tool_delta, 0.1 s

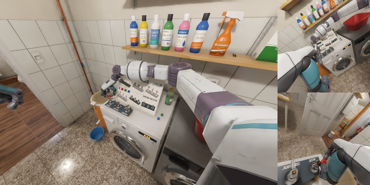R -261 524 640, 0 100 -1, -97 0 -26, 5, tips 25 39 133, 27 73 135, 9 56 78. L -426 224 184, 0 100 0, -54 0 -84, 28, tips 24 -24 133, 25 -92 135, 9 -54 93. Base. Head -37 37. Camera 622, 0 60 80, 100 0 0

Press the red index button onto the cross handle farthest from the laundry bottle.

R500500500500500500495t501505499i501494498m500500500 L499500500500500500501t500500500i500500501m500500500 B500500500 E500500
